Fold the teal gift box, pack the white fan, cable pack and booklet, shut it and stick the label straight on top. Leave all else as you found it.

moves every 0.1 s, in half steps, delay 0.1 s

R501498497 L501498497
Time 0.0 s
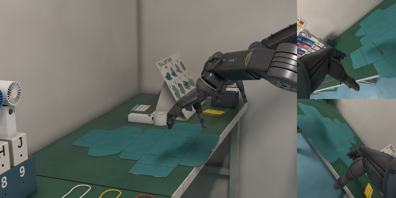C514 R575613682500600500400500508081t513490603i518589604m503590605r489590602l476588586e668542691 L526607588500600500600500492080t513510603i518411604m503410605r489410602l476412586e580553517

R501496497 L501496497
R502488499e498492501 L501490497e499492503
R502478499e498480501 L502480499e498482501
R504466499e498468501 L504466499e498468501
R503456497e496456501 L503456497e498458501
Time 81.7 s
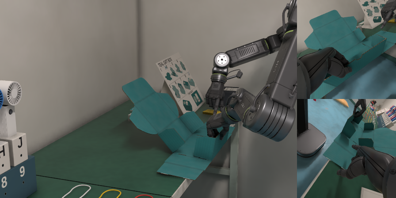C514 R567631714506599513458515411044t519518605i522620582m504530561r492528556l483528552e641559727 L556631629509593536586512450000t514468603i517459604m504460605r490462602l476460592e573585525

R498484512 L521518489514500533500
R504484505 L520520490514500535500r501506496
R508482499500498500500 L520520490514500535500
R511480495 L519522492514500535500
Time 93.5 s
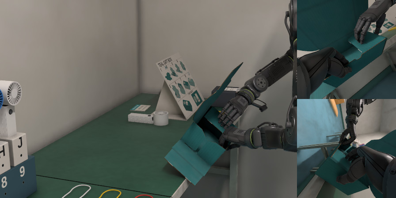C514 R566630659435576499478480404058t513505604i517575605m503577605r490573602l477571592e654569720 L562638627467578553569558456000t513468603i517459604m504460604r490462602l476460592e594590523

R494514511520518492500t500505500r500495500l500495500
R494512511519518492500t500505500r500495500l500495500
R494512511515514494500t500505500r499500500l500495500
R496510510513512495500t500504500r500501500l500495500
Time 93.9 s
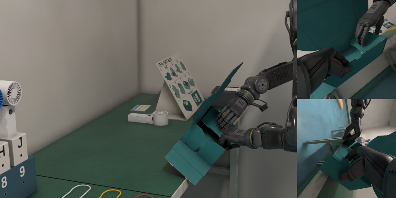C514 R565632661439578512469491405054t513511604i517576605m503578605r490570602l476565592e660577712 L562638627467578553569558456000t513468603i517459604m504460604r490462602l476460592e594590523

R497510510511510495500t500504500r500501500l500495500
R497508510509508496500t500504500l500495500
R497508510509508496500l500497500
R496508510507506497500t500503500l501500500
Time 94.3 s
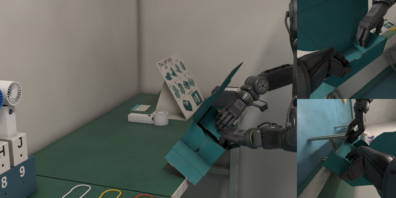C514 R565633663441579520464497407049t513516604i517576605m503578605r489571602l476560592e662580707 L562638627467578553569558456000t513468603i517459604m504460604r490462602l476460592e594590523

R497508510t499503500
R497508510t499503500
R497506510t500503500
R500506511t500503500
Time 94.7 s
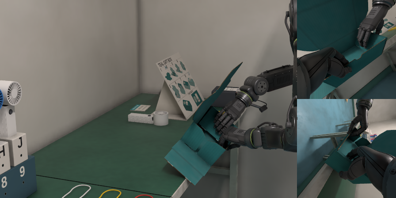C514 R564635665443579523462499407046t512519604i517576605m503578605r489571602l477561592e662581706 L562638627467578553569558456000t513468603i517459604m504460604r490462602l476460592e594590523

R500508511t500503500
R500508511t500503500
R499504509t500503500
Rt500503500
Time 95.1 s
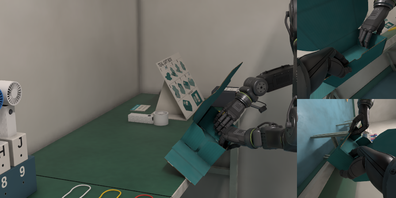C514 R564636667443579523462500407042t513522604i517576605m503578605r489571602l477561592e661581707 L562638627467578553569558456000t513468603i517459604m504460604r490462602l476460592e594590523

R501500502t500503500
R502498499
Rt500502500
R502496499t500502500
R502496499l499500500
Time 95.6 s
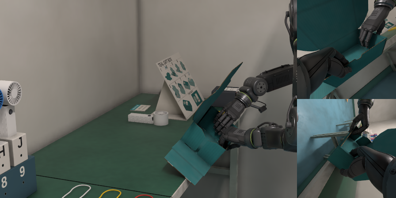C514 R564636667443579523462500407039t513526604i517576605m503578605r489571602l477561592e661580708 L562638627467578553569558456000t513468603i517459604m504460604r490462602l476460592e594590523

R504496498t500503500l499500500
Rl500499500
Rt500503500l500499500
Rt500503500l500499500
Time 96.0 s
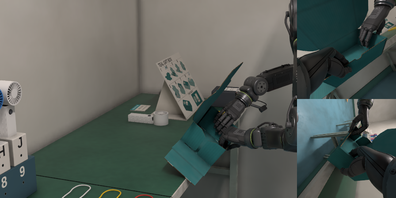C514 R565635667443579523462500407036t513529605i517576605m503578605r489571602l477562592e662580708 L562638627467578553569558456000t513468603i517459604m504460604r490462602l476460592e594590523

hold
Rt500503500l500499500
hold
Rt499503500l500499500
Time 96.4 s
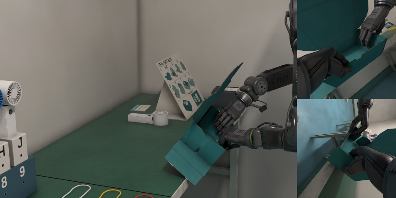C514 R565635667443579523462500407032t513532605i517576605m503578605r489571602l477563592e662580708 L562639627467578553569558456000t513468603i517459604m504460604r490462602l476460592e594590523

Rt499503500
Rt500503500
Rt501503498i500498500m500498500l500510500
Rt502514494i500490500m500494500r500498500l500509500
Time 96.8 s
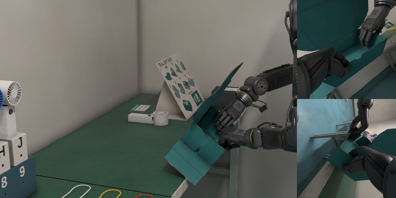C514 R565635667443579523462500407029t513535605i517576605m503578605r489571602l477564592e662580708 L562639627467578553569558456000t513468603i517459604m504460604r490462602l476460592e594590523

Rt504526485i500482499m500490499r500496500
R497498499498500494500t505533476i500478497m500488498r500494499l500499500 L496496502498500494500
R493496499494500485500t505529479m500492499r500499500 L493490503494500485500
R487494501490500476500t506530479i499480496m500492499r500494499 L490484506490500476500
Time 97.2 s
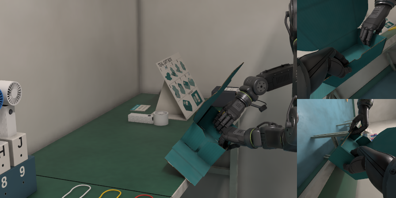C514 R565635667444580523462500407013t513543601i518568605m503569604r489569602l477571592e662580708 L562638626468579552569557456000t513468603i517459604m504460604r490462602l476460592e594590523

R486494502488500470500t506530480l500499500 L486480508488500470500
R484494502487500469500m500493499r500494499l500499500 L487480510489500468500
R486496502486500467500t506531480i500482496m500493499r501494500l500499500 L487478510489500468500
R485496500486500467500t507530480i500486496m500494499r500496500l500499500 L487478512489500468500
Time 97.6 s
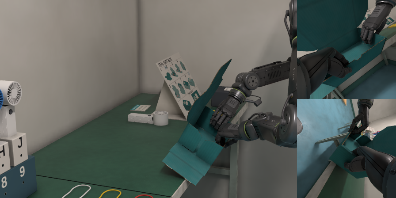C514 R562635668457588518462500408002t512547600i517560604m503563604r489563601l477569592e655579711 L560636627481586547577543453000t512468603i517459603m504461604r490462602l476460592e590589522

R483496500486500467500t508531479r500496500 L487480512487500469500
R483498500486500467500i500485496r500496499l500499500 L486482512486500467500
R481498501486498467500r500495499 L484484515486500467500
R479500502486498467500t508531477l500499500 L483484516488500466500
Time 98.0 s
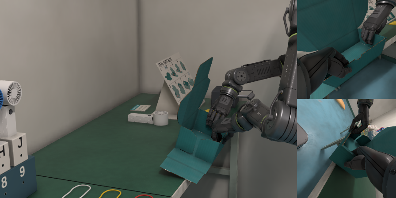C514 R560635669473596511462500408001t512548602i517561605m503562604r489562602l477568592e647579713 L558633627496591541584525452000t512468603i517459603m504461604r490462602l476460592e582588523

R477500503486498467500 L481486516489500468500
R477500503486498467500t508531477l500499500 L481486516489498468500
R476500503487498469500 L481486516487498469500r501503499e443488530
R481500501489498474500l500499500 L486488514489500474500
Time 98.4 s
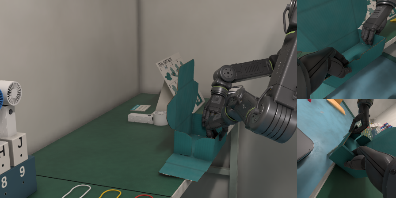C514 R558635670491600504463501407001t512548602i517561605m503562604r489562602l477567592e638579712 L555631629512593535587507451000t512468603i517459603m504461604r490462601l476460592e574586526

R487498499 L494492511493500483500
Rl500499500
L504496505500500496500
Rt509531478l500499500
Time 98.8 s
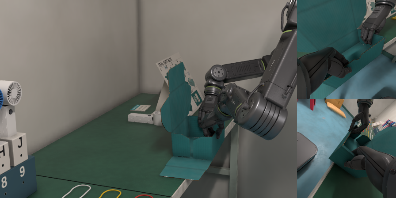C514 R556636671501600501463501407001t512548602i517561605m503562604r489563602l477566592e632579711 L553630630521593531587497452000t512468603i517459604m504461604r490462602l476460592e568584529

Rl500499500 L504498505
hold
R501504493496500502500t508527482i500488497m500496498 L502500506t503470484i499513493m501511493r500502499
R502512495489500505500t507524485i500490498m500497499r500496499 L500498506t502473487i499512494m501510494
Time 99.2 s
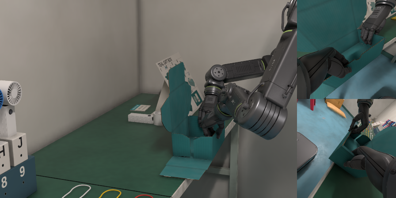C514 R556635671501600501463501407001t512548602i517561605m503562604r489562602l477565592e632579711 L553630630521593531587496452000t512468603i517459604m504461604r490462602l476460592e568584529

R503520497485500506500t507521487i500491498m500498499 L500498506t501475488i499510495m501509494
R503528497483500507500t507520489i500492499 L500498506t501476489i499507496m501508495r500501499
R503532497485500506500t507519490i500493499m500499500r500497499 L500500506t501477489i498504498r500501500
R503536497486500503500t504520489r501497500 Lt501477490i497502499m501506497
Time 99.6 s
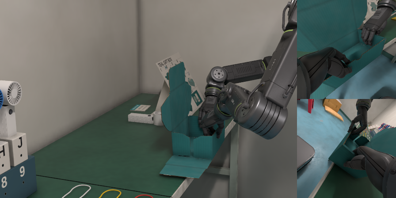C514 R556637671497600493464493407002t512547602i517560605m503562604r489562601l477567592e633580711 L553630630521593531587496452000t513469604i519459604m503461604r490463602l476460592e567584529

R503536497490502502500t504520489 Lt501479491i498506498m501505497
R503540497492502501500r500498500 Li499508497
R503540497493502499500t504520489i500495499r500499500 Lt501480492i499509496m501507496
Rr500501500l500497501 Lt501481492m502506497
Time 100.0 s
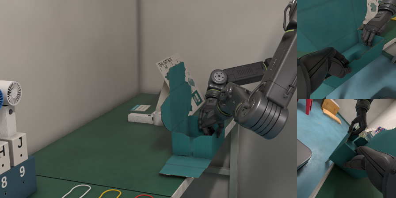C514 R555638671493599488465487407002t512545603i517559605m503561604r490561602l476570591e634581710 L553629630521593531587497452000t512469604i518458604m502460604r489462602l476460592e567584529

Rm500501500
Rt504520489l501496501
Rr500499500l501496501 Lm500509494
hold
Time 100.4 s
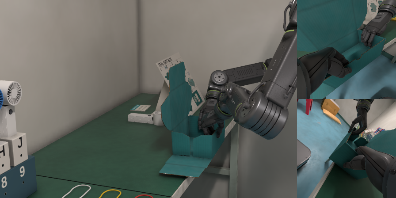C514 R555639671492599488465486407003t512545603i517558604m503562604r490562602l476571591e634581709 L553629630521593531587497452000t512469604i517459604m505460604r489462602l476460592e567584529

hold
R503528497501502491500t506531480i500490497m500496499 L500504504500502500500t503470484i499514492m501510494r501503498
R501524491510504487500t507534476i500487496m500495499 Lt504466480i499516490m501511493
R499520487519504484500t507535475 L499504503500504500500t505465479i498517490r501503498
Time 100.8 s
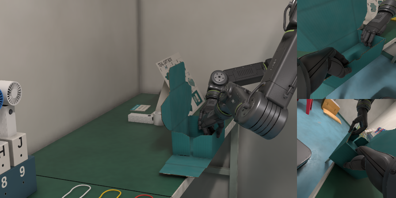C514 R555639671493599489465488407001t512545603i517558604m503560604r490561602l475572591e634581709 L553629630521593531587497451000t512468604i517459604m503461604r490463602l476460592e567584529

R497516482526504483500l501495501 L499502503500504500500i498517491
R496516480527500482500r500499500 L499502503500504500500m501512493
R496520480528494484500 L499500503502504499500
R499524481528490484500l501498500
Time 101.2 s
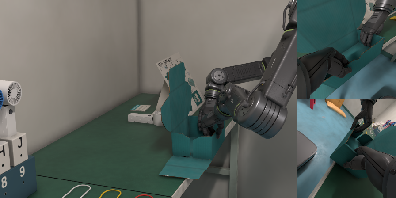C514 R555639671500600503464503407001t512545603i517558604m503560603r490561602l476567592e631581710 L553630630521593530586497450000t513469604i518459604m504461604r490463602l476460592e567584529

R499528481529486486500r500501500
R500526483523486488500
Rt508536474l500499500
Rr500498500
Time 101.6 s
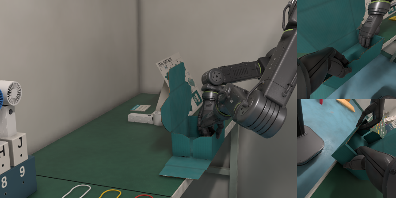C514 R555640670505598517470518406001t512544603i517557603m503558603r490561602l477566592e626581709 L553630630522593531586497449000t513469604i518459604m504461604r490463601l476460592e567583528

Rl500499500
Rr500499500l500499500
Rr500503500l500499500
Rl500499500 Li498515491m501511493r500501499
Rr500501500l500498500 L501500502t502482493i499508496m500505497r500501500
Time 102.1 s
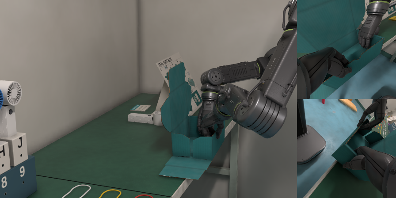C514 R555640670506598518472519406001t512544603i517557603m503558603r490560602l477564592e625580708 L553630630522593531586497449000t513469604i518459604m504461604r490463601l476460592e567583528

Rr500496499 L504500500501500502500t500501500i501500500m501500500r501500500
L506500498502500504500i500499500m500499500r500499500l500499500
Rr500498500l500501500 L507498497t500501500i500498500m500498500r500498500l500498500
Rr500503501 L507492495504500505500t500500499i500498500m500497500r500497500l500497500
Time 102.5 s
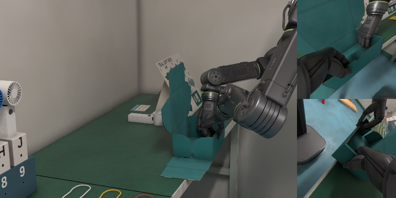C514 R555640670506598518472519406001t512544603i517557603m503558603r490559601l477563592e625580708 L553630630521593531586497449000t512472604i518458604m504461604r490463601l476460592e567583528

L506484493504500505500t501502500i500497500m500497500r500496500l500496500
Rr500503501l500499500 L505464487506502509500t500508500i500489500m501487500r500489501l500489500
Rr500499500 L501440476505502513500t500512500i500483500m500483500r500480501l499482500
L501440450500506517500t500509501i499486501m500485501r500483501l500486500
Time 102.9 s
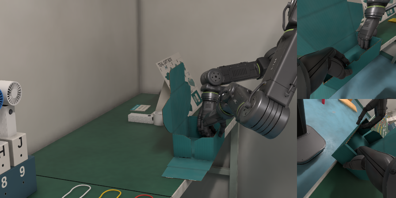C514 R555640670506598518472519406001t512544603i517557603m503558603r490562602l477563592e625580708 L554628629518593532586501449007t513474604i518453604m503455604r490457602l476455592e568583527

Rl500501500 L502462415495512519500t500504501r500490500l500492500
Rr500501500 L504488388489516522500t500501500r500496500l501495500
L504504371486518523500e510408397
L504510367484518524500m500499500
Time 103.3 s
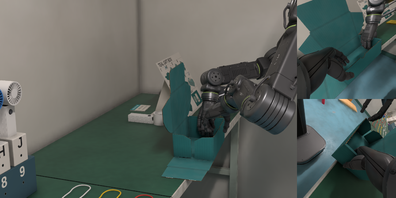C514 R555640670506598518472519406001t512544603i517557603m503558603r490561602l477563592e625581708 L554621618510595530583509445030t513482605i517439605m503440605r490440603l476440592e569576516

Rr500499500l500499500 L506512366483520522500
L505510390488516518500
L504506429491510510500
Rr500501500l500501500
